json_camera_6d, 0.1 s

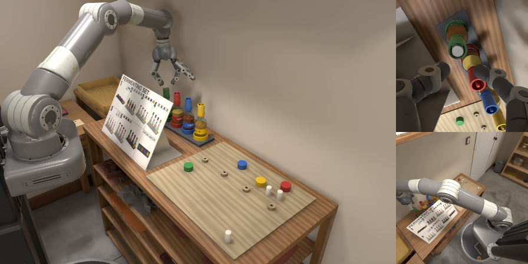R -149 -248 1531, 4 86 52, 98 -15 16, 33, tips 0 -30 176, 30 122 159, 0 27 178, -30 122 159. Base. Camera 796, 1 -86 -50
{"arm": {"position": [-0.149, -0.248, 1.531], "rotation": [-0.214, -0.496, 0.842, 0.976, -0.148, 0.161], "gripper": 0.033, "thumb": [0.000, -0.030, 0.176], "index": [0.030, 0.122, 0.159], "middle": [0.000, 0.027, 0.178], "ring": [-0.030, 0.122, 0.159]}, "base": [0.000, 0.000, 0.000]}

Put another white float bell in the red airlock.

{"arm": {"position": [-0.123, -0.230, 1.492], "rotation": [-0.217, -0.494, 0.842, 0.975, -0.149, 0.164], "gripper": 0.034, "thumb": [0.000, -0.030, 0.176], "index": [0.030, 0.124, 0.158], "middle": [0.000, 0.027, 0.178], "ring": [-0.030, 0.125, 0.157]}, "base": [0.000, 0.000, 0.000]}
